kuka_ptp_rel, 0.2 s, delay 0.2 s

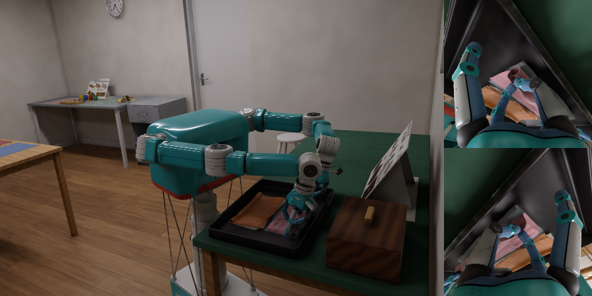R joints 96 10 -76 27 -82 101 18, 563 -71 53, -24 -7 -97, -92 -31 25, 0, tips 0 -4 119, 76 0 122, 0 9 118, -75 0 121. L joints 86 39 -72 76 -76 93 73, 502 136 53, -25 -8 -97, 91 32 -26, 0, tips 0 0 120, 75 0 121, 0 -11 120, -76 0 121. Torso joints 322. Base. Camera 1154 -893 635, -71 64 -29, 68 73 -8

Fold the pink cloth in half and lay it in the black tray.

R: PTP_REL {A1 1.05, A2 -4.61, A3 0.03, A4 -10.05, A5 -0.91, A6 0.45, A7 -5.45}
L: PTP_REL {A1 0.02, A2 -0.38, A3 -0.06, A4 -0.84, A5 0.03, A6 0.14, A7 -0.42}
